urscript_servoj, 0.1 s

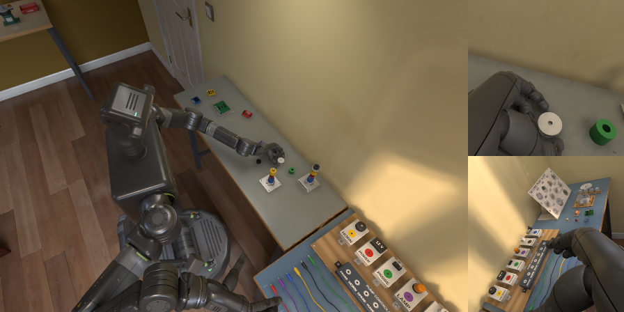R joints 90 143 -41 137 102 -63 98, 206 -464 1320, 79 29 -54, 32 -95 -4, 96, tips 15 -12 123, 21 106 124, 4 106 125, -13 107 122, -28 104 102. L joints 42 26 -66 87 -3 -52 128, 588 62 867, 46 -59 -67, -78 -62 0, 27, tips 15 -17 124, 15 -76 125, 6 -44 74, -10 -40 66, -21 -39 59. Torso joints 357. Base. Camera 126 -534 1962, 19 53 -83, 94 -34 -1
servoj([1.5758, 2.5000, -0.7239, 2.3982, 1.7796, -1.1030, 1.7056]) # right
rq_move(0) # right
set_thumb([0.015, -0.012, 0.123]) # right
set_index([0.021, 0.106, 0.124]) # right
set_middle([0.004, 0.106, 0.125]) # right
set_ring([-0.013, 0.107, 0.122]) # right
set_little([-0.028, 0.104, 0.102]) # right
servoj([0.7311, 0.4578, -1.1455, 1.5264, -0.0473, -0.9130, 2.2343]) # left
rq_move(182) # left
set_thumb([0.015, -0.017, 0.124]) # left
set_index([0.015, -0.076, 0.125]) # left
set_middle([0.006, -0.044, 0.074]) # left
set_ring([-0.010, -0.040, 0.066]) # left
set_little([-0.021, -0.039, 0.059]) # left
set_torso([0.357])
set_base([0.000, 0.000, 0.0000])

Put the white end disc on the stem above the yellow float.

servoj([1.5761, 2.5005, -0.7229, 2.3989, 1.7803, -1.1033, 1.7060]) # right
servoj([0.7298, 0.4593, -1.1445, 1.5277, -0.0495, -0.9131, 2.2349]) # left
rq_move(185) # left
set_thumb([0.015, -0.019, 0.124]) # left
set_index([0.015, -0.075, 0.125]) # left
